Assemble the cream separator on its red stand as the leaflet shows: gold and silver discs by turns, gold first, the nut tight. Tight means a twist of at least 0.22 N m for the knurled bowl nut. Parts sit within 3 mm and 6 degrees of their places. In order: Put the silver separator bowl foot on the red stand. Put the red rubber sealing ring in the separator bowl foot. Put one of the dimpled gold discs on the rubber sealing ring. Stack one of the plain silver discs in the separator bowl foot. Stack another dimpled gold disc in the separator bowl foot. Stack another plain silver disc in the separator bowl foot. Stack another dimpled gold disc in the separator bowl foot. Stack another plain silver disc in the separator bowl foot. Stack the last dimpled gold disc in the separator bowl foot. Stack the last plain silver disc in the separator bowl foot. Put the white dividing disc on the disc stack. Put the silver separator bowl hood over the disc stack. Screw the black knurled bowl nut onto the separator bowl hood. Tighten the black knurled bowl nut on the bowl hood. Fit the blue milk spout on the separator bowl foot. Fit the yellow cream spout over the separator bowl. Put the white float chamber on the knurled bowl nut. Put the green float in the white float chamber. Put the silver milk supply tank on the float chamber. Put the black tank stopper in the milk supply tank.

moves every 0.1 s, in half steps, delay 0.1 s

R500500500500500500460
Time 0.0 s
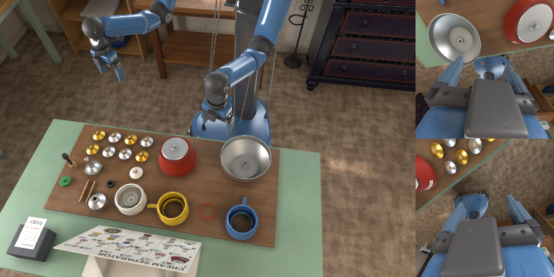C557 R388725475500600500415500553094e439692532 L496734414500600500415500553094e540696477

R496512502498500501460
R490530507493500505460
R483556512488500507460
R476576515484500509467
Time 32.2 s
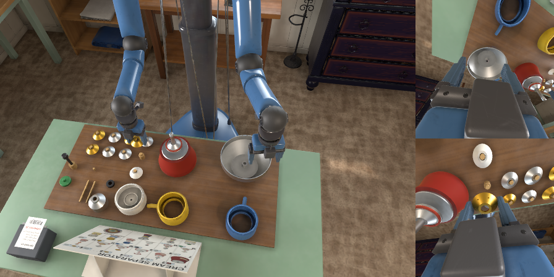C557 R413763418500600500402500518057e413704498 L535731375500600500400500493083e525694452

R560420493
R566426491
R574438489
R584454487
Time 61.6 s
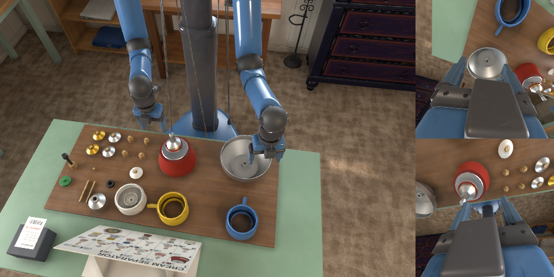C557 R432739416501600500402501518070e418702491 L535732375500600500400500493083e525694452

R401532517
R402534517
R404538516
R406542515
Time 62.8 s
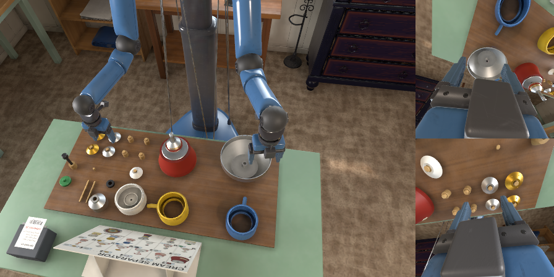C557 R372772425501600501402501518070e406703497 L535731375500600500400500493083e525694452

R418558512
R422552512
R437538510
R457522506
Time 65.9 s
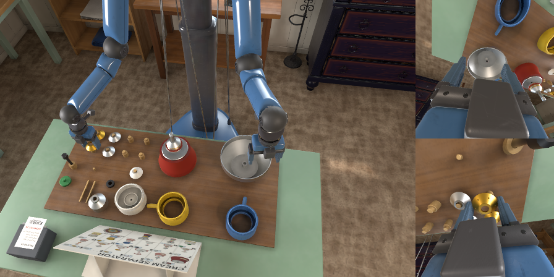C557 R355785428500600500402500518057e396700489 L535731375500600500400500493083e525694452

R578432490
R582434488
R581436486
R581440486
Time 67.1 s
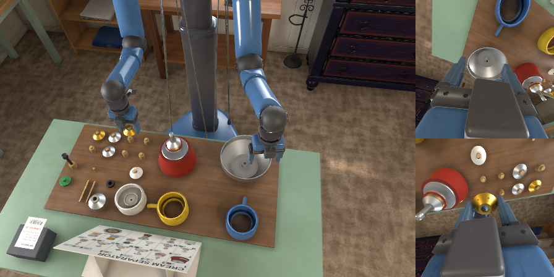C557 R414744419500600501402500518057e414704497 L535731375500600500400500493083e525694452

R600470485
R602480484
R603490481
R598504483
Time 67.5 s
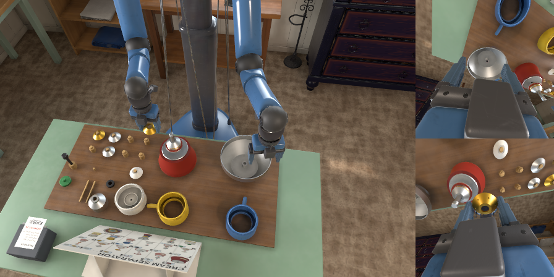C557 R433740416500600501402500518057e417703492 L535731375500600500400500493083e525694452

R586514486
R561514489
R534510494
R514506498
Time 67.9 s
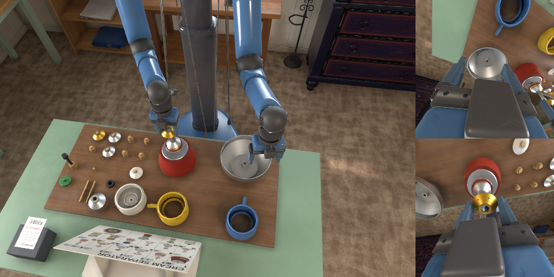C557 R449742414500600501402500518057e423701487 L535732375500600500400500493083e525694452

hold
hold
hold
R500512500
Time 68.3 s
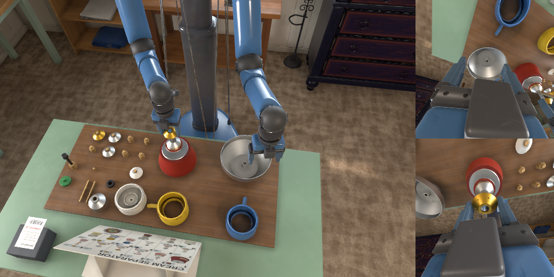C557 R450743414500600501402500518057e423701487 L535731375500600500400500493083e525694452

R500528500
R500540500
R500546500
R500548500
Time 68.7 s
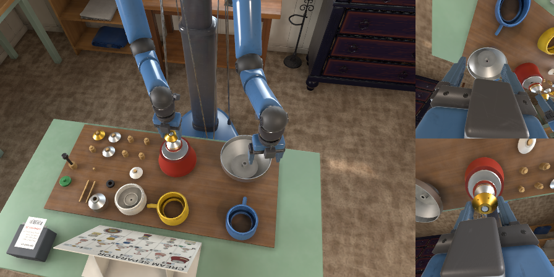C557 R450750413500600501402500518057e423701487 L535732375500600500400500493083e525694452

R500546500
R500534500
R500520500
hold
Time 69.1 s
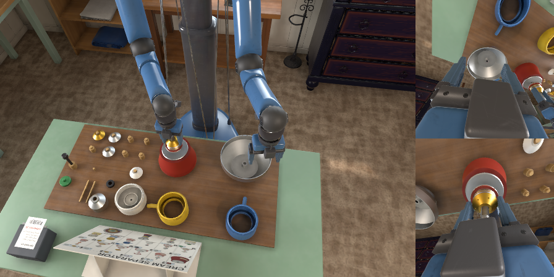C557 R450759413500600501402500518057e423701488 L535731375500600500400500493083e525694452

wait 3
R500500500500500500514
R500500500500500500513
hold
hold
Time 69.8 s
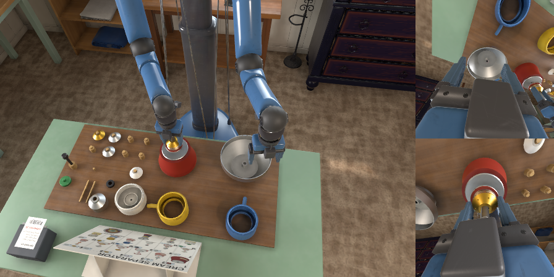C557 R450760413500600501402500518057e423701488 L535731375500600500400500493083e525694452

hold
hold
R500488500
R500466500
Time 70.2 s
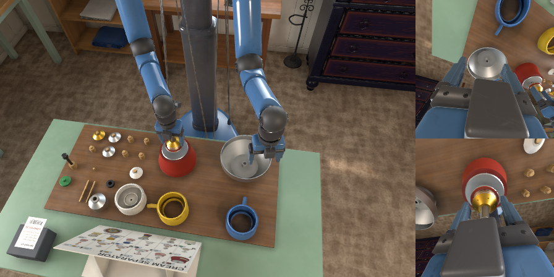C557 R450759413500600501402500518070e423701488 L535731375500600500400500493083e525694452

R498442501
R498418501
R484416503
R455430507
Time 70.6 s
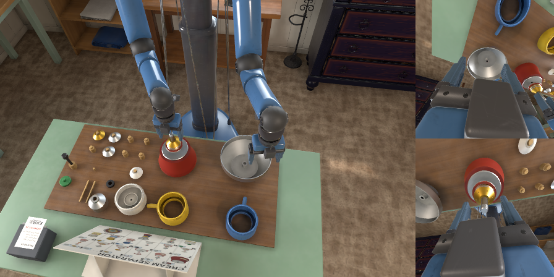C557 R450747413500600500402500518070e423701488 L535732375500600500400500493083e525694452

R429458512
R412492514
R402518517
R402528515
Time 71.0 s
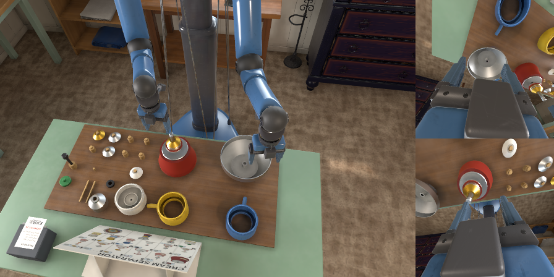C557 R436738415501600500402501518070e419702490 L535732375500600500400500493083e525694452

R404532516
R408538514
R412546514
R416554513
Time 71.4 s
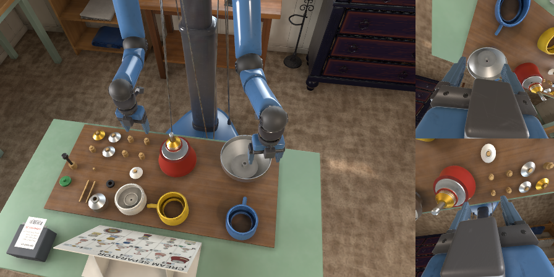C557 R415745418501600501402501518070e414703496 L535731375500600500400500493083e525694452

R421560513
R427568512
R433576512
R435578511
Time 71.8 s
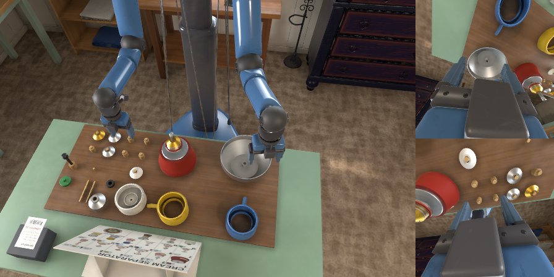C557 R395760421501600501402501518070e410704499 L535731375500600500400500493083e525694452

R434574509
R432574510
R432570510
R436562508
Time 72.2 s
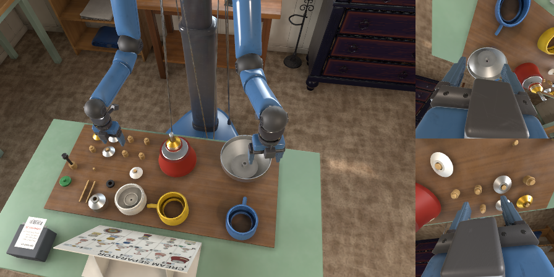C557 R380777424501600501402501518070e407703496 L535731375500600500400500493083e525694452

R449546507
R467528506
R484514503
R494504501
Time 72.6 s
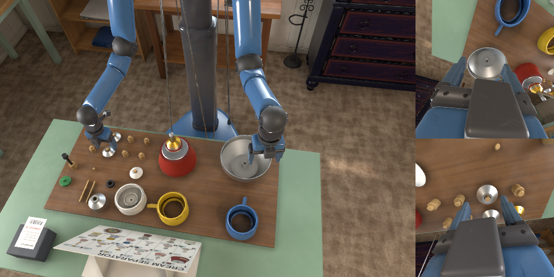C557 R371786425501600501402501518070e404702493 L535731375500600500400500493083e525694452

hold
hold
hold
R498514501
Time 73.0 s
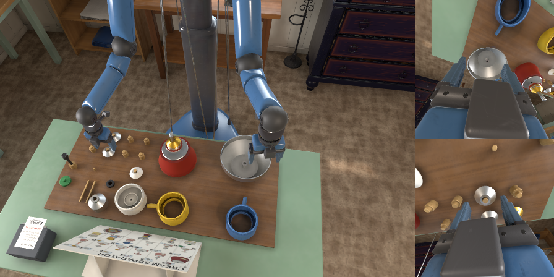C557 R370786425500600501402500518070e403702493 L535731375500600500400500493083e525694452

R498528501
R499534498
R499534498
R500526500
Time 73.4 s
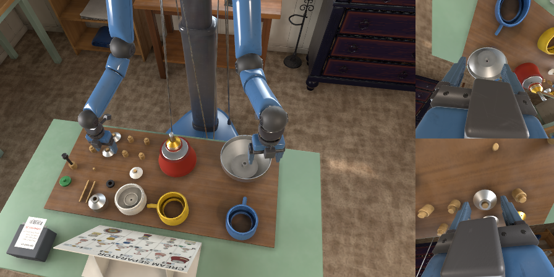C557 R370793425500600501402500518070e402701491 L535731375500600500400500493083e525694452

R500516500
R500506500
hold
R501500502
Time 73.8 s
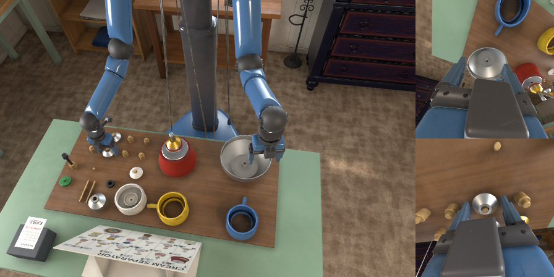C557 R370796425500600501402500518070e401701489 L535731375500600500400500493083e525694452

hold
R500500500500500500460
R500500500500500500460
R500498500500500500460
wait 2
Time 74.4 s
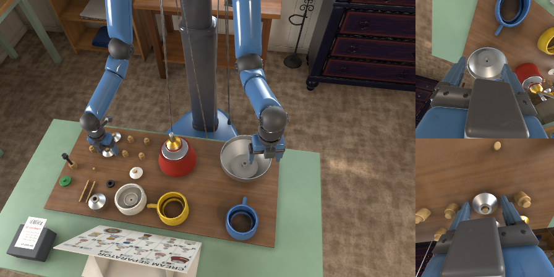C557 R370796425500600501402500518059e401701489 L535731375500600500400500493083e525694452

R500500500500500500460
R500496500500500500490
R500478500498500501490
R504456500498500501490
